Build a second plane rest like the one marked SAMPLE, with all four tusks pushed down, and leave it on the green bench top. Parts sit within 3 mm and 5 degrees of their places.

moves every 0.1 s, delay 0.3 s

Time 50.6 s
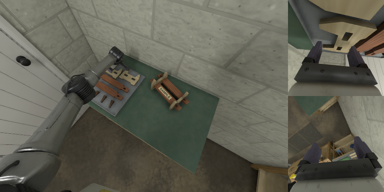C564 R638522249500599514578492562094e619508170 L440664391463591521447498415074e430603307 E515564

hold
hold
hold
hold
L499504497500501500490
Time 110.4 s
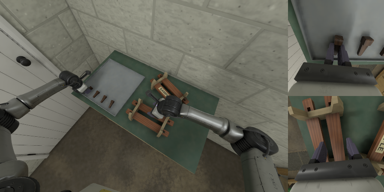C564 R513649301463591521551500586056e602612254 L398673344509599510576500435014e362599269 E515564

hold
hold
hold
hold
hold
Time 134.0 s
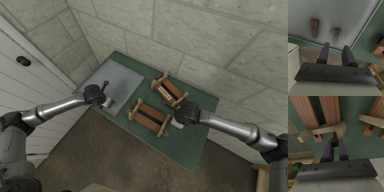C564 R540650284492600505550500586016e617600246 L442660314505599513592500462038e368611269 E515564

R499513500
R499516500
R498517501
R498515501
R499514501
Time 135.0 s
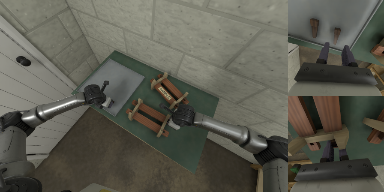C564 R539661285491599505550500586016e615606245 L442660314505599513592500462038e368611269 E515564

R499496500
R499495500
hold
hold
hold
hold
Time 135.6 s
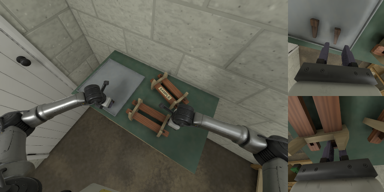C564 R539660285492600505550500586016e615605245 L442660314505599513592500462038e368611269 E515564

R501501500 L500511502
R501502501 L501520503
R501502500500501500500 L501523502
L501520503
L501519502
R500500500500500500500 L501517502
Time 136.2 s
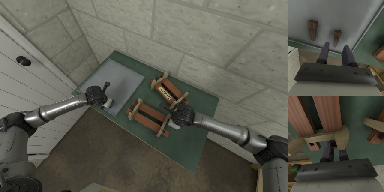C564 R539660285491599505550500586016e615605245 L443665315505599513592500462038e369613268 E515564

L500510501
hold
hold
R500500500500500500513 L500500500500500500462
hold
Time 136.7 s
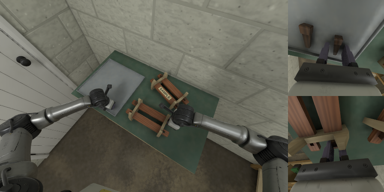C564 R539660285492600505551500586016e615606245 L443673315505599513592500462038e371617268 E515564

hold
hold
hold
hold
hold
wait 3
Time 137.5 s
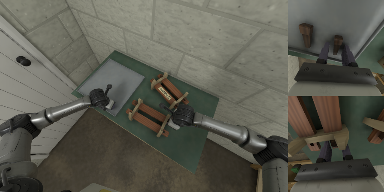C564 R539660285491600505551500586029e615606245 L443673315505599513592500462037e371617267 E515564

hold
hold
R500498500
R501489500e503492503
R502479499e504487504
R502472498
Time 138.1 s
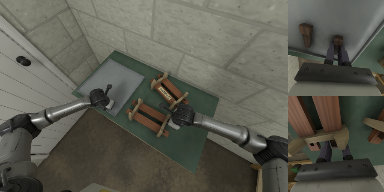C564 R539660285492600505551500586029e615606245 L443673315505599513592500462014e371617267 E515564

R502470498
R502472499
R502477499
R501488499
R500496500
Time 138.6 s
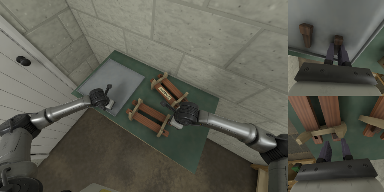C564 R540649285492599505551500586029e617600246 L443672315505599513592500462014e371616268 E515564

hold
R500500500
R499500501499500500506 L501498500
R491497510496501502500 L503485501500500499500
R481493521493503505500 L506472502502501498500
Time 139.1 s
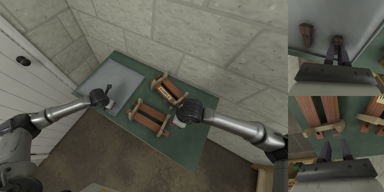C564 R541643284492600505551500586029e618597247 L443672315505599513592500462014e371616268 E515564

R472490530490505508500 L515468505507505496500
R468489534488506509500 L526474506511508493500
R466488536487506510500 L534479506512510492500
R465487538488506510500 L534482507513510492500
R466488537488506510500 L534483507513510491500
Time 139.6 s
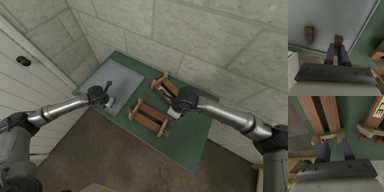C564 R532640294483598494555514582035e612597254 L448662317510598519591499458014e371614269 E515564

R466488537487506510500 L534483506513510491500
R466488537487507510500 L534483506513510491500e510505506
R465487538488507510500 L534483506513511492500
R466487536489506509500 L533482506513511492500
R469488534489506509500 L533482505513510491500
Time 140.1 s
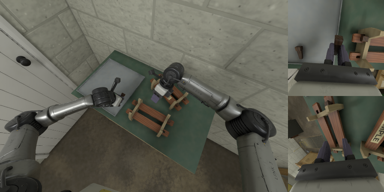C564 R514634313465590474558543569035e592598268 L465652320529588537581498442014e376618272 E515564

R474490529490505508500 L532483505513509491500
R480493522493504506500 L530485504512509492500
R489496512 L525487503510507494500
L520490503508506495500
R501500500500500500500 L511494502
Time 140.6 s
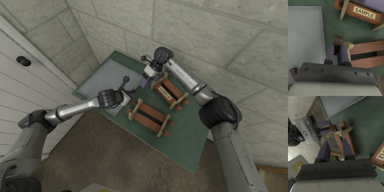C564 R498628330448576461555565552035e567595278 L483644323550572549569502428014e382622275 E515564

R501501500
hold
hold
R500500500
hold
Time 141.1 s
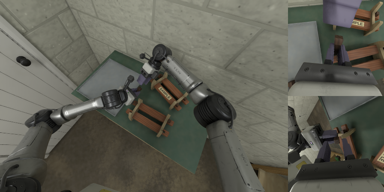C564 R496627332446574460555567550035e562594280 L490640324557564552564505423014e386625276 E515564

hold
R495506497
R490512494500501500500
R488514493
R491511495
R493509496
R494508496
R496506497
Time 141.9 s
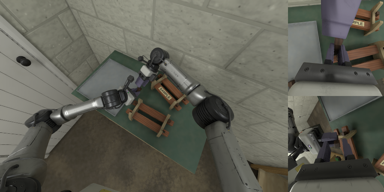C564 R493631330446574461555567550035e561596279 L489640324557564552564505423014e386625276 E515564

hold
hold
R500499500499500500464
hold
hold
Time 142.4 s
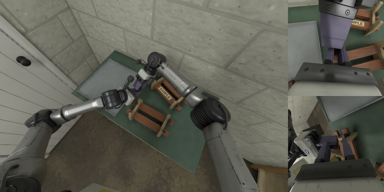C564 R491634329446575461556566550035e560598279 L489640324557564552564505423014e386625276 E515564

hold
hold
hold
hold
hold
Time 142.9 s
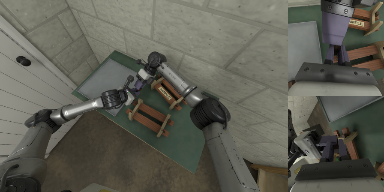C564 R491634329446574460556567549017e560598279 L489640324557564552564505423014e386625276 E515564

L501501500500500500523
hold
R499500499500500500500
R500500500 L500500500
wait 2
L495495496
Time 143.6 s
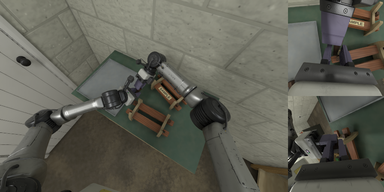C564 R490634329446574460556567549016e560598279 L490640324557564552564505423030e386625276 E515564

L486486489
L474486486497498502500
L463495490493496505500e471477494
R502496500501499499500 L457508496489494508500e471475493
R505488502502498497500 L456516502487492509500e475477492
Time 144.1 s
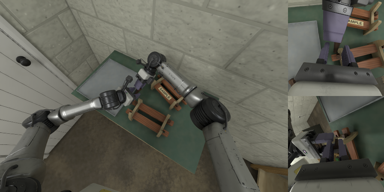C564 R491634329446574461556567550016e560598279 L487637322557564552564505423037e384623275 E515564

R503486498505496494500 L458520504487492509500e480481492
R495493489508494490500 L458521505487492509500e482482493
R487501481510493488500 L458521504487492510500
R485502479510493488500 L458520504487491510500
R486502479510493488500 L458520504487491509500
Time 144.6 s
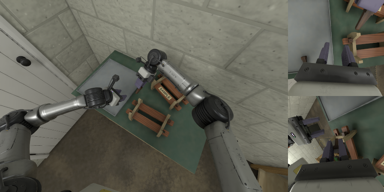C564 R492630329450578462557562554016e562595280 L466641320542579544572500430037e370612271 E515564

R485502479510493487500 L458520504487492509500
R484502480510492487500 L459520503487492509500
R484502480510492488500 L461519503488492509500
R485502480510493488500 L466516503490493508500
R485502479510493487500 L472513502491495507500
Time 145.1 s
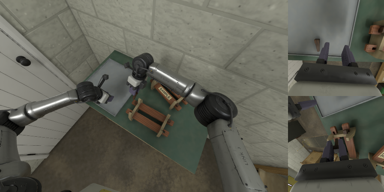C564 R484631318474593473560538570016e561591281 L444652322522593528582498442037e363604268 E515564

R485505480509493488500 L481508502494497505500
R486511482508493489500 L492504501
R491518485507495491500 L498501500
R496525490504497495500 L500500499500500500500
R500529495502498498500
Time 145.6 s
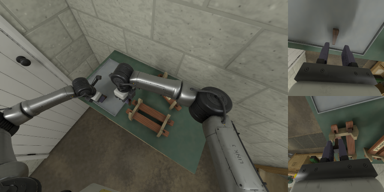C564 R476633308498599489555510583016e553586283 L428659323508599513588499452037e361601267 E515564

R502530498 L501500500
R501522499500500500500
R501511500
hold
hold
